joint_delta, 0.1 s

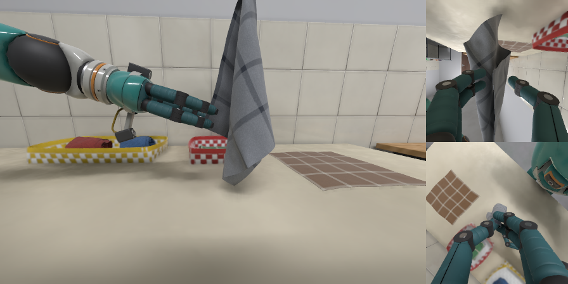R joints 166 38 -112 67 144 -115 -83, 441 -64 1131, -26 -28 -92, -73 69 0, 0, tips 0 -3 145, 12 2 147, -12 4 147. L joints 100 79 -79 126 -26 13 18, 445 -2 927, 10 -95 -31, 99 11 0, 37, tips 0 28 145, 12 -26 146, -12 -27 147. Torso joints 359. Base. Head -3 12. Camera 185 -5 934, 98 -5 -21, -5 -100 0

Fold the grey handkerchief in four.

R500500500500500500500501t500512494i500490495m500490495 L513484484497492484508496t500499500i500501500m500502500 B500500500
